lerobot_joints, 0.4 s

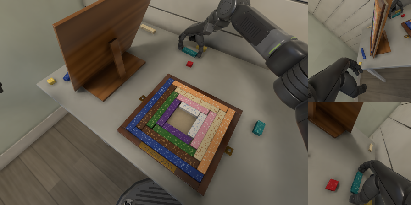R joints 93 14 -75 40 96 -61 -36, 715 -84 817, 1 -1 -100, 58 82 0, 79, tips 15 0 125, 24 93 126, 6 94 126, -10 40 62, -21 39 57. L joints 117 112 -71 135 95 -85 25, 305 412 974, 0 0 -100, -100 0 0, 34, tips 15 -23 124, 24 -71 125, 6 -72 125, -10 -40 66, -22 -39 60. Torso joints 173. Base. Head 6 47. Camera 158 10 1239, 54 7 -84, 10 -99 -2
{"right_j1.pos": 92.7, "right_j2.pos": 14.3, "right_j3.pos": -75.5, "right_j4.pos": 39.9, "right_j5.pos": 95.7, "right_j6.pos": -60.8, "right_j7.pos": -35.5, "right_grip.pos": 82, "right_thumb_x.pos": 14.9, "right_thumb_y.pos": -0.3, "right_thumb_z.pos": 124.5, "right_index_x.pos": 24.3, "right_index_y.pos": 93.3, "right_index_z.pos": 125.7, "right_middle_x.pos": 6.5, "right_middle_y.pos": 94.2, "right_middle_z.pos": 125.6, "right_ring_x.pos": -9.8, "right_ring_y.pos": 40.0, "right_ring_z.pos": 61.8, "right_little_x.pos": -21.3, "right_little_y.pos": 39.2, "right_little_z.pos": 57.3, "left_j1.pos": 117.2, "left_j2.pos": 111.5, "left_j3.pos": -70.6, "left_j4.pos": 135.5, "left_j5.pos": 95.5, "left_j6.pos": -85.3, "left_j7.pos": 24.8, "left_grip.pos": 35, "left_thumb_x.pos": 15.3, "left_thumb_y.pos": -22.6, "left_thumb_z.pos": 124.1, "left_index_x.pos": 23.8, "left_index_y.pos": -71.1, "left_index_z.pos": 125.3, "left_middle_x.pos": 6.1, "left_middle_y.pos": -71.7, "left_middle_z.pos": 125.0, "left_ring_x.pos": -9.9, "left_ring_y.pos": -40.2, "left_ring_z.pos": 66.1, "left_little_x.pos": -21.5, "left_little_y.pos": -38.7, "left_little_z.pos": 59.8, "t1.pos": 172.8, "forward.pos": 0.0, "left.pos": 0.0, "turn_left.pos": 0.0, "pan.pos": 6.1, "tilt.pos": 47.1}

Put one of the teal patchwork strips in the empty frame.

{"right_j1.pos": 93.4, "right_j2.pos": 14.8, "right_j3.pos": -75.8, "right_j4.pos": 41.2, "right_j5.pos": 95.0, "right_j6.pos": -60.8, "right_j7.pos": -33.0, "right_grip.pos": 83, "right_thumb_x.pos": 14.9, "right_thumb_y.pos": -1.0, "right_thumb_z.pos": 124.5, "right_index_x.pos": 24.2, "right_index_y.pos": 93.5, "right_index_z.pos": 125.7, "right_middle_x.pos": 6.4, "right_middle_y.pos": 94.4, "right_middle_z.pos": 125.6, "right_ring_x.pos": -9.9, "right_ring_y.pos": 40.1, "right_ring_z.pos": 65.5, "right_little_x.pos": -21.4, "right_little_y.pos": 39.3, "right_little_z.pos": 59.2, "left_j1.pos": 117.2, "left_j2.pos": 111.5, "left_j3.pos": -70.6, "left_j4.pos": 135.5, "left_j5.pos": 95.5, "left_j6.pos": -85.3, "left_j7.pos": 24.8, "left_grip.pos": 36, "left_thumb_x.pos": 15.5, "left_thumb_y.pos": -22.1, "left_thumb_z.pos": 124.2, "left_index_x.pos": 23.8, "left_index_y.pos": -71.1, "left_index_z.pos": 125.3, "left_middle_x.pos": 6.0, "left_middle_y.pos": -71.8, "left_middle_z.pos": 125.0, "left_ring_x.pos": -10.0, "left_ring_y.pos": -40.2, "left_ring_z.pos": 66.1, "left_little_x.pos": -21.3, "left_little_y.pos": -38.7, "left_little_z.pos": 59.9, "t1.pos": 172.8, "forward.pos": 0.0, "left.pos": 0.1, "turn_left.pos": 0.0, "pan.pos": 6.1, "tilt.pos": 47.1}
